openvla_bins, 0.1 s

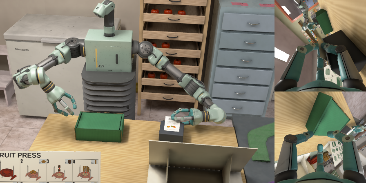R -333 98 1757, 57 72 39, 82 -47 -34, 44, tips 0 -30 146, 26 15 146, -26 15 147. L 189 138 1831, -99 5 -9, -1 84 54, 0, tips 0 10 146, 6 -4 145, -6 -3 145. Base. Camera 1938, 2 -86 -51

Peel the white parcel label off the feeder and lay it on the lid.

128 128 128 128 128 128 80 128 128 128 128 128 128 128 128 128 128 123 125 137 129 127 0 128 128 128 127 129 127 129 128 127 128 128 128
